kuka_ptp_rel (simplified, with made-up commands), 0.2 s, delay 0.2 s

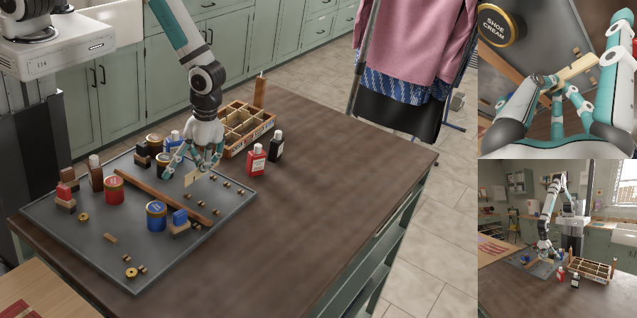R joints -7 45 96 0 39 7, 622 71 969, 0 0 -100, 100 -1 0, 2, tips 0 -8 146, 104 -34 137, 6 7 147, -6 7 148, -103 -33 137. Torso joints 822. Base. Camera 1215 -725 1683, -43 70 -57, 82 57 9

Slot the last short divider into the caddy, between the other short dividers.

PTP_REL {A1 -3.29, A2 -4.48, A3 0.96, A4 -0.07, A5 3.59, A6 -5.38}
GRIP(0.0)
SET_index({index_x -3.9, index_y 1.5, index_z 2.6})
SET_little({little_x -0.6, little_y 0.3, little_z -0.9})
